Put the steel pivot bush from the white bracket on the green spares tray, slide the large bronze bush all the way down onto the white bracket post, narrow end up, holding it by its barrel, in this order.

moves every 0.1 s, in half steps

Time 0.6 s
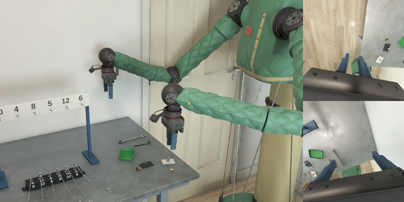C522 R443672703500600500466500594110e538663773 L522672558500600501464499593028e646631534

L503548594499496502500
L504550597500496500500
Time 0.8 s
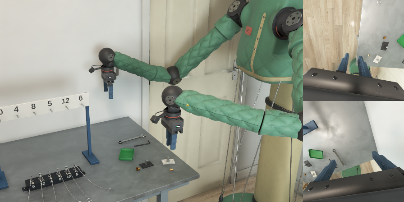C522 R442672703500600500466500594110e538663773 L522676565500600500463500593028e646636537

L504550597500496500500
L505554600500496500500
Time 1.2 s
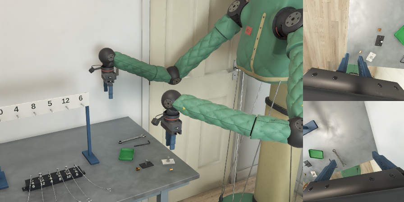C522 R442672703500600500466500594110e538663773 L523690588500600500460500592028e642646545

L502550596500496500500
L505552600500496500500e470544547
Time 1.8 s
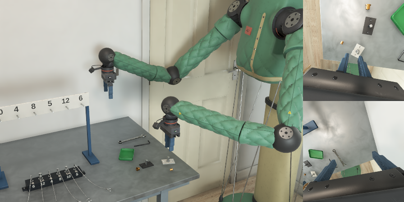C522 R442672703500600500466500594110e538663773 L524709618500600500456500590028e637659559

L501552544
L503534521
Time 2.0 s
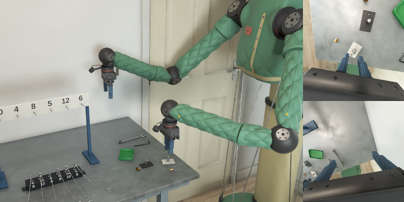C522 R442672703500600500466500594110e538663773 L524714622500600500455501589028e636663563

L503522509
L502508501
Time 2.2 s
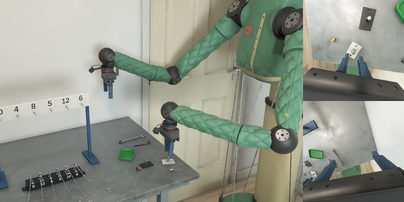C522 R442672703500600500466500594110e538663773 L524716622500600500455500589028e636664564

L502500501
hold
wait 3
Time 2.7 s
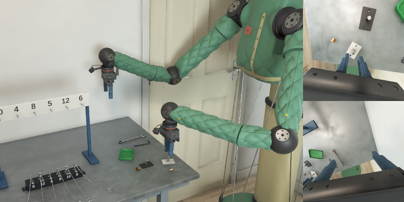C522 R442672703500600500466500594110e538663773 L524716622500600500455500589028e636664564

L502494501
L504494501
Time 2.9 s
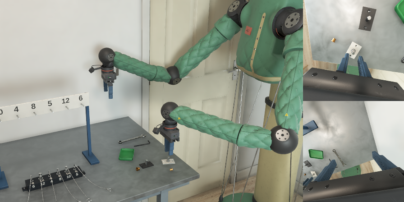C522 R442672703500600500466500594110e538663773 L524716622500600500455500589028e636664564

hold
hold
hold
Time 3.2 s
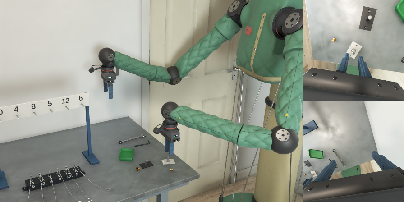C522 R442672703500600500466500594110e538663773 L524716622500600500455500589028e636664564

L499502502
L500508500
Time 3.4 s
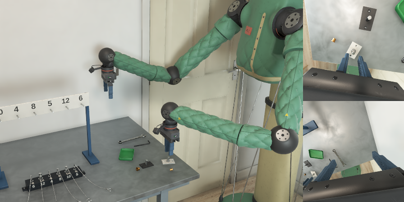C522 R442672703500600500466500594110e538663773 L524716622500600500455500589028e636664564

L498518499500498500500
L498526499
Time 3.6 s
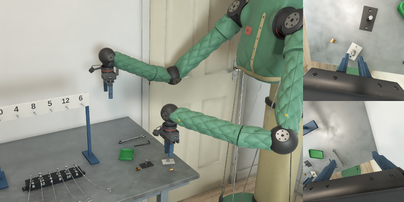C522 R442672703500600500466500594110e538663773 L524719622500600500454500589028e636664564

L498530499
L501528498501500503500
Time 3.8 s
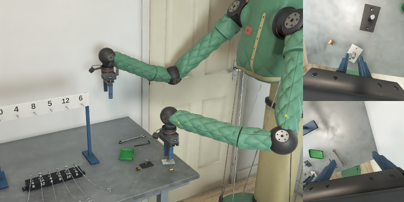C522 R442672703500600500466500594110e538663773 L523722622501600500454500589028e637665565

L502522501
L502512501
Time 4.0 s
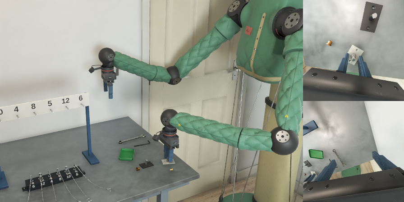C522 R442672703500600500466500594110e538663773 L523725622499600500454499589028e638666566

L502504501
hold
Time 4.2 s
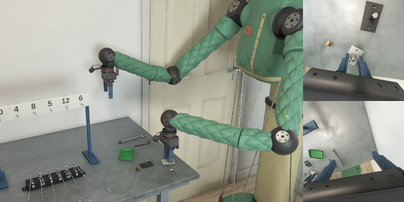C522 R442672703500600500466500594110e538663773 L523725622499600500454499589028e638666566

L502498501
hold
L502498501500500500482
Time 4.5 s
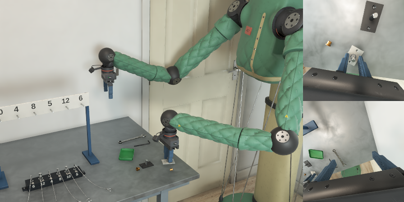C522 R442672703500600500466500594110e538663773 L523726622499600500454499589028e638666566

hold
hold
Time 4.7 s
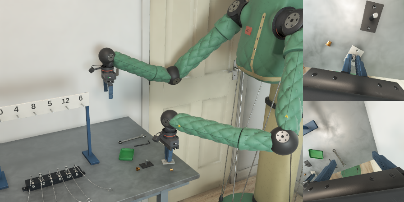C522 R442672703500600500466500594110e538663773 L523726622499600500454499589013e638666566

hold
L502496501
L502490501500500500496
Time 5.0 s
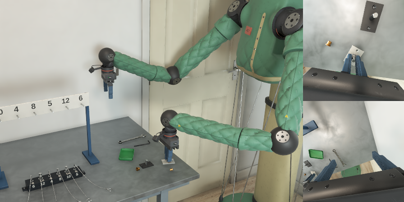C522 R442672703500600500466500594110e538663773 L523726622499600500454499589013e638666566

L502482501
L502472501
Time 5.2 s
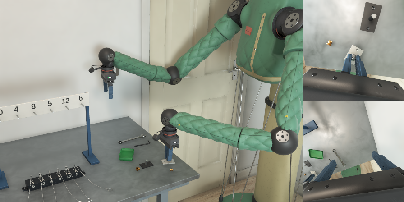C522 R442672703500600500466500594110e538663773 L523723622500600500454499589013e638666566

L502464501
L500454500
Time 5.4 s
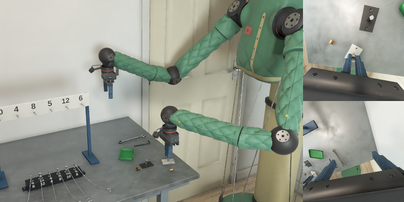C522 R442672703500600500466500594110e538663773 L523721622499600500454499589013e637665565

L493450503e472486495
L462458513498498499500
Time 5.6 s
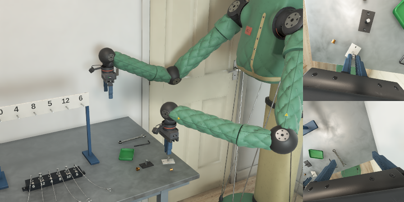C522 R443672703500600500466500594110e538663773 L522714622499600500454500589013e636664564

L429472522498496499500
L406486528
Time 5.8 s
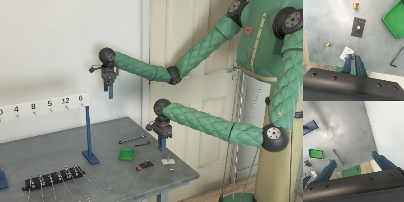C522 R443672703500600500466500594110e538663773 L515713624500600500453500588013e628664567

R501498503 L402496527500496500500
L400498529
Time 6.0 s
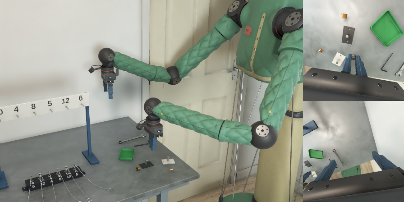C522 R442672703500600500466500594110e538663773 L504713627501600500451500587013e619663573

L400498529499496502500
L402498527
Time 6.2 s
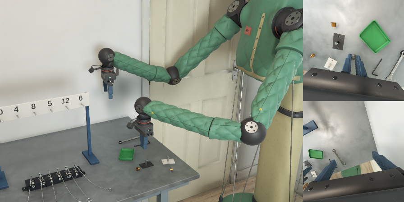C522 R442672703500600500466500594110e538663773 L491713631501600500450500587013e610662579

L403502528499496502500e404474566
L411514524
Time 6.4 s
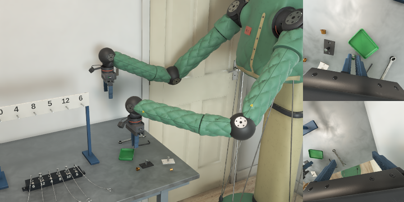C522 R442672703500600500466500594110e538663773 L480714634501600500449501586013e600660585

L424528519499498502500
L455534513501498503500
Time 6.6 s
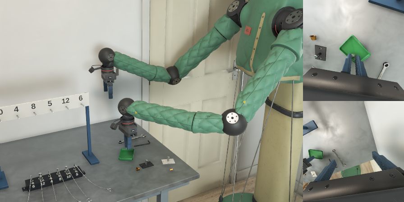C522 R442672704500600500466500594110e538663773 L472718636501600500448501586013e593658592

R504496498 L485530504501498503500
L501520498
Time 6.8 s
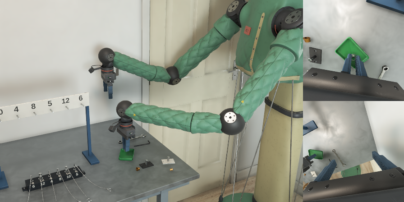C522 R442672704500600500466500594110e538663773 L471720636501600500448500585013e592658594

hold
hold
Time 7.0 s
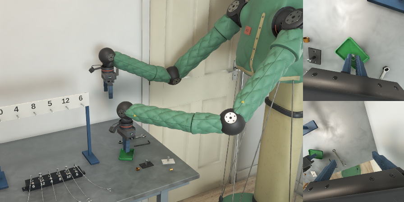C522 R442672703500600500466500594110e538663773 L472721636500600500448500585013e592659594

hold
hold
